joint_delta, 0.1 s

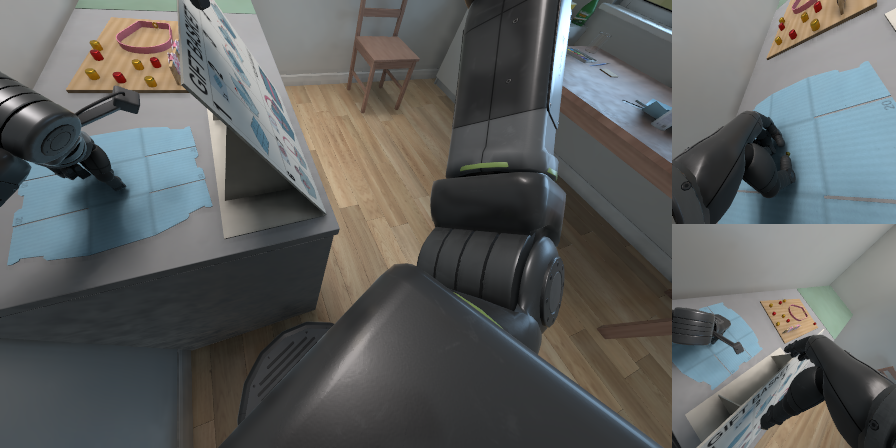R joints 143 42 -85 101 -84 98 -120, 462 -165 303, 0 0 -100, 100 0 0, 96, tips 15 -12 123, 21 106 124, 4 106 125, -13 107 122, -28 104 102. L joints 87 14 -70 87 41 -93 67, 608 13 2, 0 0 -100, -100 -8 0, 6, tips 17 -32 107, 18 -62 108, 6 -43 73, -10 -42 63, -21 -39 58. Torso joints 175. Base. Head -45 52. Camera 131 -54 380, 29 -43 -85, -70 -71 12

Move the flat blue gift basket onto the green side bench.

L497502499502498502501500t500500500i500500500m500500500r500501502l500500501
